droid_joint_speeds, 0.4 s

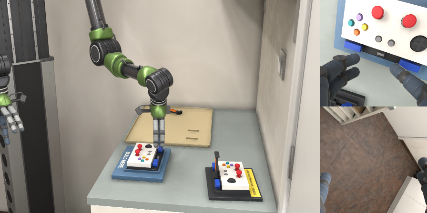R joints 0 -36 130 0 -99 0, 309 -221 1004, 58 0 -82, 82 0 58, 126, tips 0 -75 146, 12 74 147, -12 74 147. L joints -1 14 74 -17 -110 -40, 534 226 931, 17 -14 -98, -77 60 -22, 45, tips 0 33 146, 12 -29 147, -12 -28 147. Torso joints 823. Base. Camera 1600 -653 1534, -73 61 -32, 64 77 0

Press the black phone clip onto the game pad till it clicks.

[0.00, 0.00, 0.00, 0.00, 0.00, 0.00, 0.00, 0.000, 0.000, 0.000, 0.000, 0.000, 0.000, 0.000, 0.000, 0.000, 0.44, -0.46, 0.58, -0.34, 0.12, -0.80, 0.67, 0.000, -0.002, 0.000, 0.000, 0.000, 0.000, 0.000, 0.000, 0.000, 0.000, -0.001, 0.000, 0.001]
